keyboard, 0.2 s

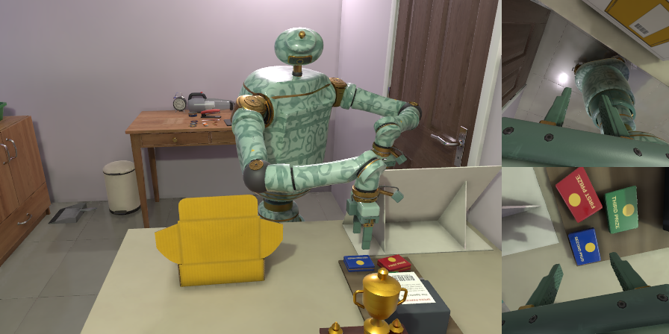R 297 603 978, 0 100 0, 5 0 -100, 73. L 435 600 1346, -10 99 11, -93 -6 -35, 44. Base. Camera 1490, -1 37 93, 100 2 0

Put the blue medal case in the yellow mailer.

R> f21
